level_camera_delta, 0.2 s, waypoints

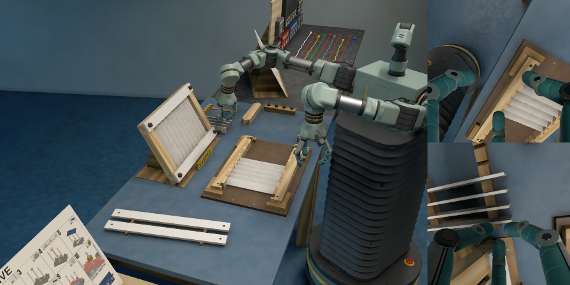R 43 977 1939, -9 98 20, 45 22 -87, 17, tips 0 -17 146, 14 8 147, -14 8 147. L 325 855 1377, 0 100 0, -79 0 -61, 68, tips 0 42 147, 37 -21 146, -36 -21 146. Base. Camera 1886, 0 50 87, 100 0 0

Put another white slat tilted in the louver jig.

R484504527494524498500t500501500i500500500m500500500 L500500500t500499500i500500500m500500500 B500500500
